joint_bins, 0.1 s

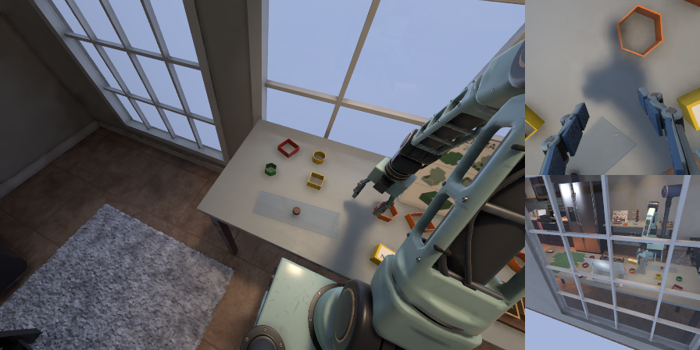R joints 0 27 -8 123 7 30 14, 424 -45 98, 0 0 -100, -45 -89 0, 75. Torso joints 385. Base. Camera -15 165 710, 52 24 -82, 41 -91 0

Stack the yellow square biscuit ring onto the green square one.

120 131 131 123 126 131 132 139 128 128 128 128
